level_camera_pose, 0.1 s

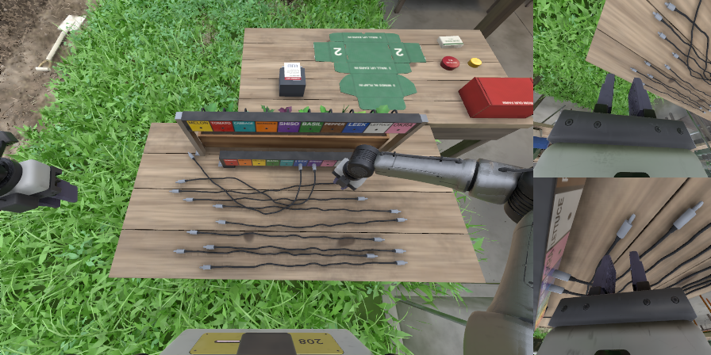R 281 673 243, 0 100 0, 71 0 -70, 25. L -450 405 114, 0 100 0, 94 0 34, 25. Base. Head 0 69. Camera 738, 0 93 36, 100 0 0
R570668311500600500571500430025 L387601279500600500594500534025 B500500500 E500500

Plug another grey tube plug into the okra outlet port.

R572668311500600500558500419025
